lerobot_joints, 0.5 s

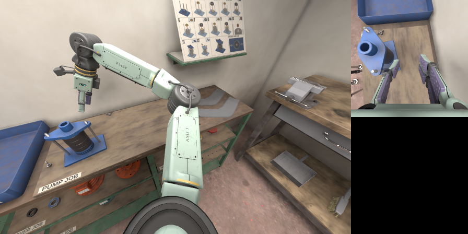R joints 16 102 -68 84 -67 87 -29, 687 354 187, -7 47 -88, 97 23 4, 47. Torso joints 571. Base. Camera 239 -7 487, 74 -7 -67, -9 -100 0
{"j1.pos": 15.9, "j2.pos": 102.1, "j3.pos": -68.0, "j4.pos": 83.6, "j5.pos": -67.1, "j6.pos": 87.0, "j7.pos": -29.4, "grip.pos": 39, "t1.pos": 570.8, "forward.pos": 0.0, "left.pos": 0.0, "turn_left.pos": 0.0}

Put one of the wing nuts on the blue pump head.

{"j1.pos": 4.0, "j2.pos": 104.1, "j3.pos": -78.8, "j4.pos": 62.7, "j5.pos": -75.6, "j6.pos": 96.4, "j7.pos": -55.2, "grip.pos": 39, "t1.pos": 570.8, "forward.pos": -0.2, "left.pos": 0.0, "turn_left.pos": 0.0}
